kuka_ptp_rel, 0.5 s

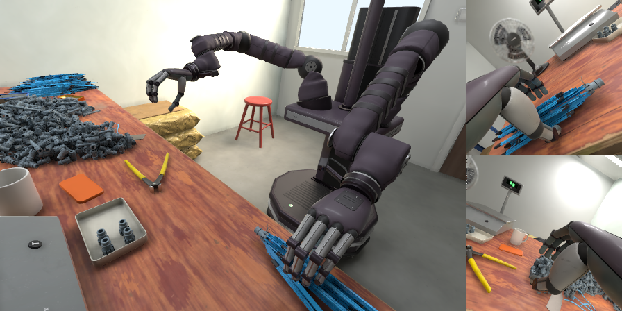R joints 52 57 74 86 48 -23 -106, 811 -251 152, 61 19 -77, 79 -7 61, 46, tips 15 11 139, 21 72 141, 4 72 141, -13 72 136, -28 76 121. L joints 7 54 -7 70 -14 -12 -3, 869 362 34, 47 1 -88, -88 -2 -47, 67, tips 15 -2 140, 21 -83 141, 4 -84 140, -12 -84 136, -27 -86 120. Torso joints 383. Camera 1142 476 391, -58 -65 -49, -76 65 3

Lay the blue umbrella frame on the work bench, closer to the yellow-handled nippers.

R: GRIP(45.7)
L: GRIP(55.0)
L: SET_thumb({thumb_x 0.1, thumb_y 2.2, thumb_z 0.0})
L: SET_index({index_x 0.0, index_y 6.1, index_z 0.1})
L: SET_middle({middle_x 0.0, middle_y 6.2, middle_z 0.1})
L: SET_ring({ring_x 0.0, ring_y 6.2, ring_z 0.1})
L: SET_little({little_x 0.0, little_y 7.8, little_z 0.0})
